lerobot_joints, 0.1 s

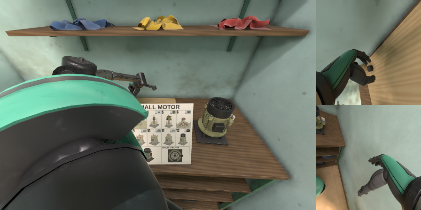R joints 114 104 -58 126 -72 101 -161, 259 -376 481, 0 0 -100, 99 14 0, 96, tips 15 -12 123, 21 106 124, 4 106 125, -13 107 122, -28 104 102. L joints 85 93 -112 77 46 -64 59, 271 758 99, -44 21 -87, -45 -89 2, 46, tips 15 -16 125, 24 -77 125, 6 -77 125, -10 -40 66, -22 -39 59. Torso joints 409. Base. Head 57 39. Camera 50 72 579, 42 65 -63, 84 -55 -1
{"right_j1.pos": 113.8, "right_j2.pos": 104.1, "right_j3.pos": -58.3, "right_j4.pos": 125.9, "right_j5.pos": -71.8, "right_j6.pos": 100.8, "right_j7.pos": -161.0, "right_grip.pos": 100, "right_thumb_x.pos": 14.9, "right_thumb_y.pos": -12.1, "right_thumb_z.pos": 123.1, "right_index_x.pos": 21.1, "right_index_y.pos": 105.7, "right_index_z.pos": 124.2, "right_middle_x.pos": 3.9, "right_middle_y.pos": 106.3, "right_middle_z.pos": 125.3, "right_ring_x.pos": -12.5, "right_ring_y.pos": 106.7, "right_ring_z.pos": 121.6, "right_little_x.pos": -28.2, "right_little_y.pos": 104.4, "right_little_z.pos": 102.2, "left_j1.pos": 85.1, "left_j2.pos": 92.6, "left_j3.pos": -112.1, "left_j4.pos": 76.9, "left_j5.pos": 46.5, "left_j6.pos": -64.3, "left_j7.pos": 58.9, "left_grip.pos": 48, "left_thumb_x.pos": 15.3, "left_thumb_y.pos": -16.2, "left_thumb_z.pos": 124.6, "left_index_x.pos": 23.9, "left_index_y.pos": -77.2, "left_index_z.pos": 125.1, "left_middle_x.pos": 6.0, "left_middle_y.pos": -77.0, "left_middle_z.pos": 125.3, "left_ring_x.pos": -10.0, "left_ring_y.pos": -40.2, "left_ring_z.pos": 65.9, "left_little_x.pos": -21.6, "left_little_y.pos": -39.1, "left_little_z.pos": 59.5, "t1.pos": 409.2, "forward.pos": 0.0, "left.pos": 0.0, "turn_left.pos": 0.0, "pan.pos": 56.9, "tilt.pos": 39.0}

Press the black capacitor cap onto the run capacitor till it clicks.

{"right_j1.pos": 113.7, "right_j2.pos": 104.0, "right_j3.pos": -58.3, "right_j4.pos": 125.9, "right_j5.pos": -71.9, "right_j6.pos": 100.8, "right_j7.pos": -161.0, "right_grip.pos": 100, "right_thumb_x.pos": 14.9, "right_thumb_y.pos": -12.0, "right_thumb_z.pos": 123.1, "right_index_x.pos": 21.1, "right_index_y.pos": 105.6, "right_index_z.pos": 124.3, "right_middle_x.pos": 3.9, "right_middle_y.pos": 106.3, "right_middle_z.pos": 125.3, "right_ring_x.pos": -12.6, "right_ring_y.pos": 106.7, "right_ring_z.pos": 121.6, "right_little_x.pos": -28.2, "right_little_y.pos": 104.3, "right_little_z.pos": 102.2, "left_j1.pos": 81.5, "left_j2.pos": 90.1, "left_j3.pos": -114.3, "left_j4.pos": 66.5, "left_j5.pos": 50.4, "left_j6.pos": -56.9, "left_j7.pos": 57.8, "left_grip.pos": 48, "left_thumb_x.pos": 15.3, "left_thumb_y.pos": -16.3, "left_thumb_z.pos": 124.6, "left_index_x.pos": 23.9, "left_index_y.pos": -76.4, "left_index_z.pos": 125.6, "left_middle_x.pos": 6.0, "left_middle_y.pos": -76.9, "left_middle_z.pos": 125.3, "left_ring_x.pos": -10.0, "left_ring_y.pos": -40.2, "left_ring_z.pos": 65.8, "left_little_x.pos": -21.4, "left_little_y.pos": -39.2, "left_little_z.pos": 59.5, "t1.pos": 409.2, "forward.pos": -0.1, "left.pos": 0.0, "turn_left.pos": 0.0, "pan.pos": 56.8, "tilt.pos": 39.0}
